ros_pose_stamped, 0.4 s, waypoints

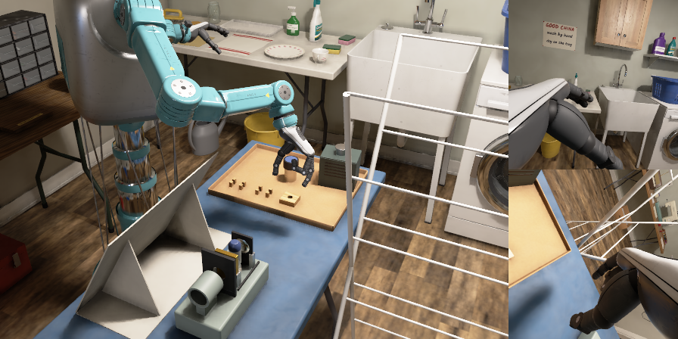R 325 -557 178, -39 -12 -91, 71 -67 -22, 47, tips 15 4 124, 15 89 125, 6 43 74. L 410 167 331, 77 -34 -54, -55 -78 -30, 96, tips 15 12 123, 21 -106 124, 4 -106 125. Base. Camera -236 -1571 909, 35 78 -52, 91 -41 0
right_pose: {position: {x: 0.3246, y: -0.5570, z: 0.1784}, orientation: {x: -0.890, y: -0.405, z: 0.208, w: 0.029}}
right_gripper: {position: 0.0467}
right_thumb: {thumb_x: 0.0153, thumb_y: 0.0044, thumb_z: 0.1240}
right_index: {index_x: 0.0154, index_y: 0.0889, index_z: 0.1253}
right_middle: {middle_x: 0.0062, middle_y: 0.0432, middle_z: 0.0740}
left_pose: {position: {x: 0.4104, y: 0.1674, z: 0.3311}, orientation: {x: 0.813, y: -0.332, z: 0.479, w: 0.013}}
left_gripper: {position: 0.0960}
left_thumb: {thumb_x: 0.0151, thumb_y: 0.0119, thumb_z: 0.1231}
left_index: {index_x: 0.0212, index_y: -0.1056, index_z: 0.1243}
left_middle: {middle_x: 0.0041, middle_y: -0.1062, middle_z: 0.1253}
base: {forward: 0.0000, left: 0.0000, turn_left: 0.000}

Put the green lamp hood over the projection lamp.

right_pose: {position: {x: 0.3238, y: -0.5572, z: 0.1783}, orientation: {x: -0.890, y: -0.405, z: 0.207, w: 0.029}}
right_gripper: {position: 0.0466}
right_thumb: {thumb_x: 0.0154, thumb_y: 0.0045, thumb_z: 0.1240}
right_index: {index_x: 0.0154, index_y: 0.0890, index_z: 0.1253}
right_middle: {middle_x: 0.0063, middle_y: 0.0434, middle_z: 0.0736}
left_pose: {position: {x: 0.4095, y: 0.1671, z: 0.3315}, orientation: {x: 0.813, y: -0.332, z: 0.479, w: 0.012}}
base: {forward: 0.0414, left: 0.0396, turn_left: 0.030}
